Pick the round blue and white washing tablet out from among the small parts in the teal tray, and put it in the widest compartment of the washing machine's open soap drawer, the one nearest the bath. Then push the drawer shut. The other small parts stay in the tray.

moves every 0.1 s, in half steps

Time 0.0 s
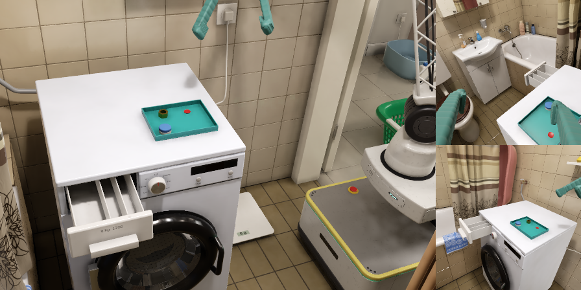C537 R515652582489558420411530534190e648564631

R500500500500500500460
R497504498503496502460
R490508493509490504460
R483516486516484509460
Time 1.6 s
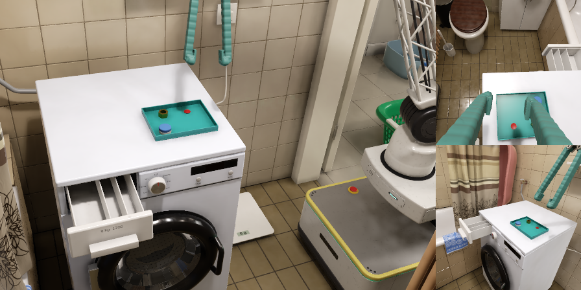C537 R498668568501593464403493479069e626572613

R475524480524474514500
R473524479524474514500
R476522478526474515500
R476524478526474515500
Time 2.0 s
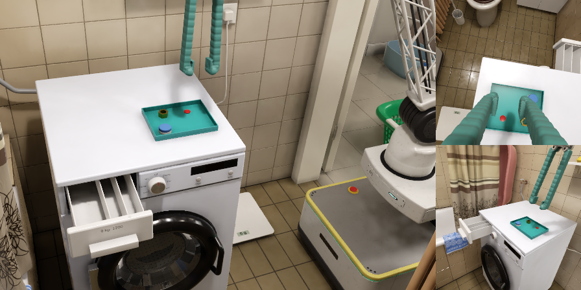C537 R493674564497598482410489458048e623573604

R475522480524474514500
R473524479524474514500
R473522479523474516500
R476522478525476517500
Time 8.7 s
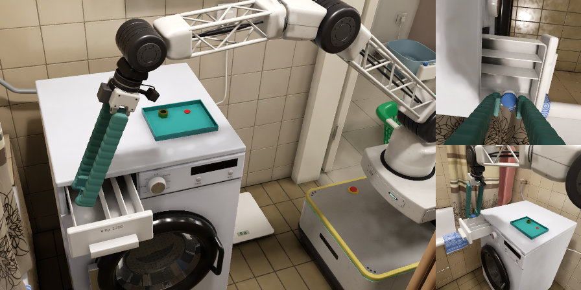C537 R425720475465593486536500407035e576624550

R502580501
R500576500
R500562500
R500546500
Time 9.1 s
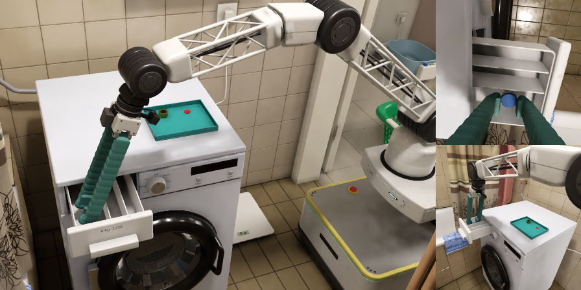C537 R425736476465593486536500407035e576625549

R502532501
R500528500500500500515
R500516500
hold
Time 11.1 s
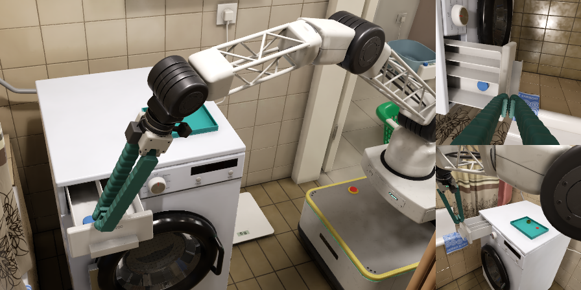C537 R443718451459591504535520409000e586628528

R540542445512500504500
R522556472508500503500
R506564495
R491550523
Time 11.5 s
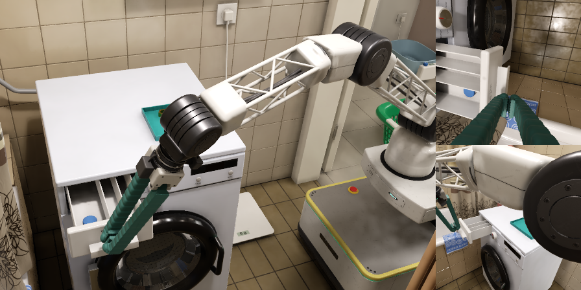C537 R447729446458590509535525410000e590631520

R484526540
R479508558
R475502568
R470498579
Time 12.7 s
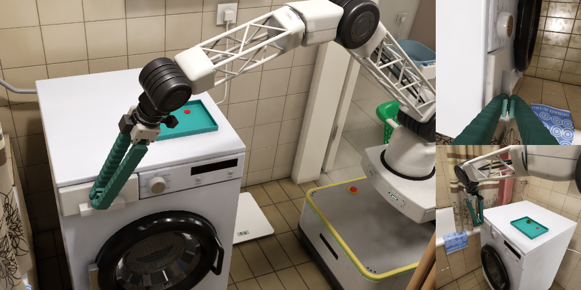C537 R432732485458591507535524409000e585618544

R491500523
R492500521
R491500523
R494500520
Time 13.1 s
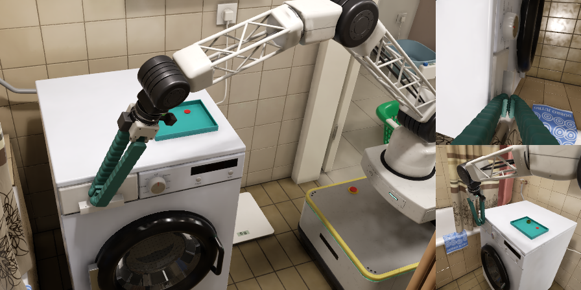C537 R431732488458591507535524409000e584618545

R493500517
R493500517
hold
R495500514
R501498498
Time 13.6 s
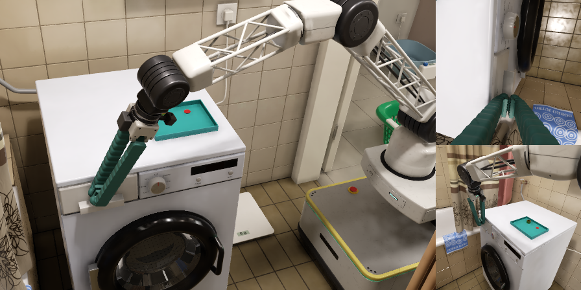C537 R431732488458591508535524409000e584618546

R509492477501500498540
R523478450500500500540
R536462427496498499540
R548444421488498499540
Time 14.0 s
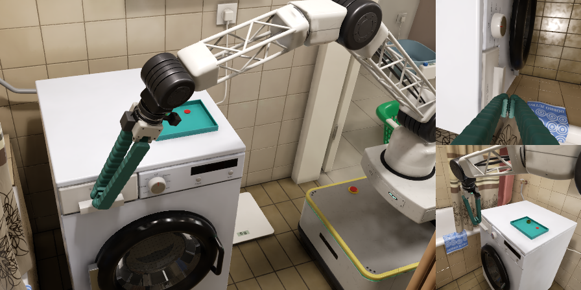C537 R435726479459591506535522409001e586618543

R553434427481498499540
R553424444475498497540
R548426463473498496540
R535440481476498496540
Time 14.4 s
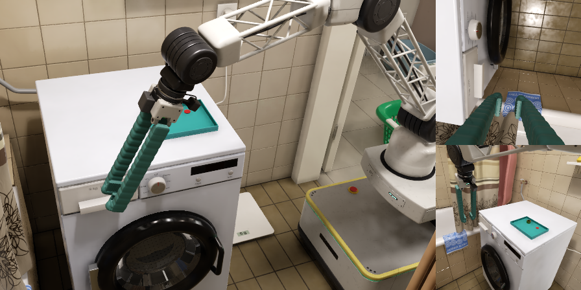C537 R446712468459591491536507407034e595607546

R524456490481498496540
R509480497490500498540
R501492503496500499540
R498502503498500499540
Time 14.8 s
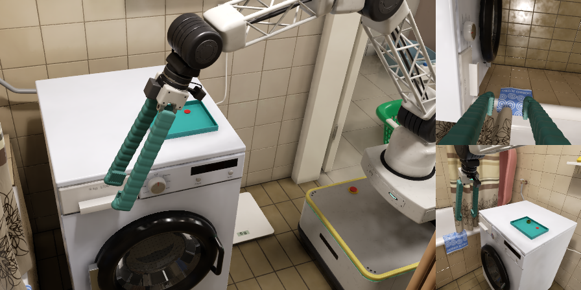C537 R448707467460590485536500407070e599602551

R499500502499500497540
R501500498501500498535
hold
R500498500
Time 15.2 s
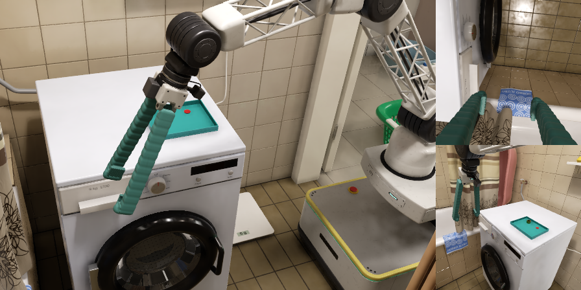C537 R448707467461591485536500407106e599602551

hold
hold
hold
hold
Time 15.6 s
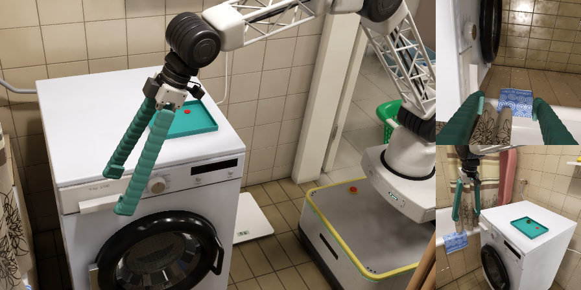C537 R448707467461591485536500407110e598602551

R500500500
hold
hold
hold
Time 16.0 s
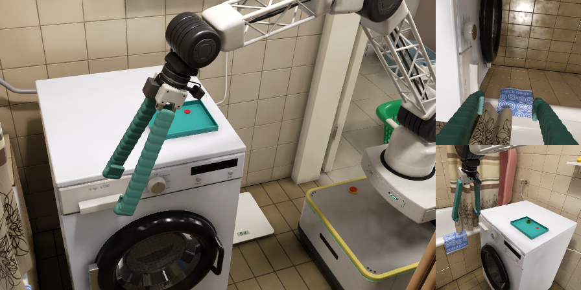C537 R448707467461591485536500407110e599602551

done
